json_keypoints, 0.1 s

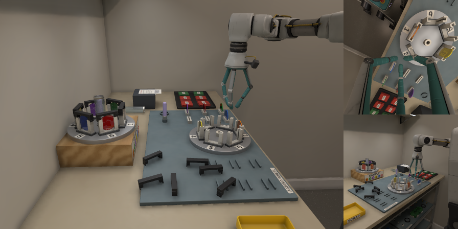R 428 -286 111, 0 0 -100, 100 2 0, 20, tips 0 -16 199, 14 8 199, -14 9 199. Base. Camera 679 570 414, -2 -93 -37, -100 2 0
{"arm": {"points": [428.0, -286.9, 230.8, 407.5, -286.9, 110.9, 447.7, -286.0, 110.8], "thumb": [0.0, -16.4, 199.1], "index": [13.9, 8.3, 199.3], "middle": [-14.5, 8.7, 199.3]}, "base": [0.0, 0.0, 0.000]}

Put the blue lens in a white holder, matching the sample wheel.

{"arm": {"points": [430.7, -350.7, 221.5, 410.8, -352.0, 101.4, 451.1, -350.8, 101.5], "index": [14.0, 8.4, 199.2], "middle": [-14.6, 8.7, 199.3]}, "base": [0.0, 0.1, 0.000]}
